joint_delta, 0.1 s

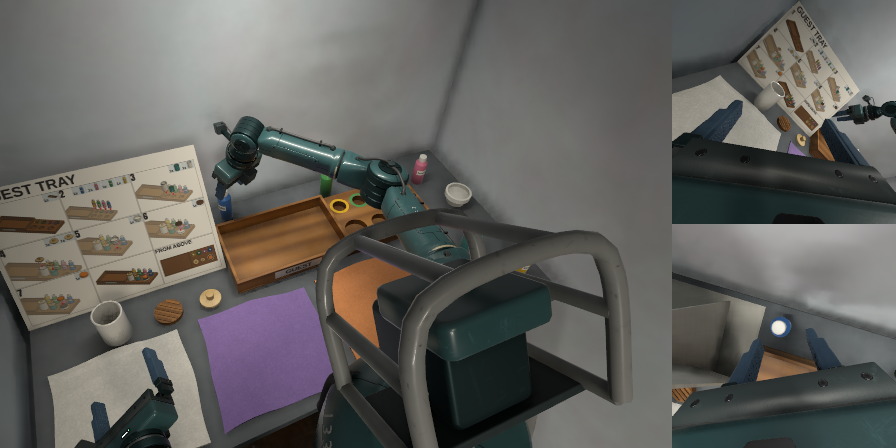R joints 82 43 -74 61 73 -77 21, 655 -358 118, 36 -2 -93, -5 -100 0, 60. L joints 2 22 -15 139 19 -56 42, 460 121 160, 87 -43 -23, -25 -81 53, 110. Torso joints 336. Base. Camera 64 221 903, 30 -60 -74, -85 -52 8

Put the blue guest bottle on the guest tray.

R486482499470495520489500 B500500500
